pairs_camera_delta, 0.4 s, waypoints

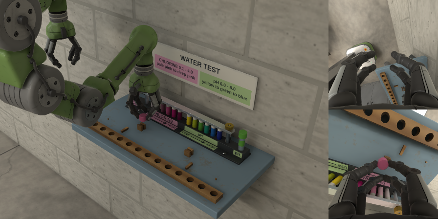R -62 11 1298, 0 84 54, -94 -19 29, 18, tips 19 -17 146, 18 16 146, -18 6 143, -18 -6 142. L -349 -171 1404, -1 84 54, 88 -25 41, 34, tips 19 25 147, 18 -25 147, -18 -25 147, -18 25 147. Base. Camera 770, 1 -84 -54

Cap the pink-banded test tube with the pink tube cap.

R: position x=-41 y=-82 z=+51 rotation rx=+0.5 ry=-23.0 rz=-14.2 grip=-15 thumb thumb_x=+0 thumb_y=+15 thumb_z=-6 index index_x=+0 index_y=-21 index_z=-9 middle middle_x=+0 middle_y=-10 middle_z=-5 ring ring_x=+0 ring_y=+9 ring_z=-4 | L: position x=+0 y=+0 z=+0 grip=-1 thumb thumb_x=+0 thumb_y=+1 thumb_z=+0 index index_x=+0 index_y=+0 index_z=+0 middle middle_x=+0 middle_y=+0 middle_z=+0 ring ring_x=+0 ring_y=+0 ring_z=+0 | base forward=+0 left=+0 turn_left=+0.0
